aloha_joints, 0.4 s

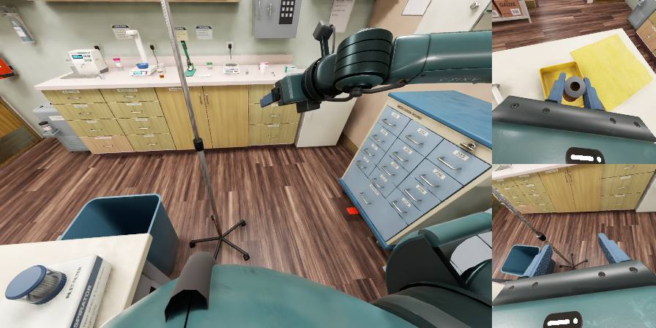R joints 141 60 -124 130 -118 56 73, 497 -208 351, 83 13 -54, 15 -99 -1, 88. L joints 122 114 -124 49 -82 29 -21, 185 911 95, 48 61 -63, 77 -64 -3, 31. Torso joints 443. Base. Camera 110 -20 516, 71 -18 -68, -24 -97 0
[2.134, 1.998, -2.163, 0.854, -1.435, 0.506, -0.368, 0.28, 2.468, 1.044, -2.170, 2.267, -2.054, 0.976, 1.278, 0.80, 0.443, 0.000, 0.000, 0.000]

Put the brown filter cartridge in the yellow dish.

[2.436, 2.004, -2.415, 0.683, -1.323, 0.471, -0.590, 0.23, 2.469, 1.044, -2.170, 2.267, -2.053, 0.977, 1.277, 0.80, 0.442, 0.000, 0.000, 0.000]
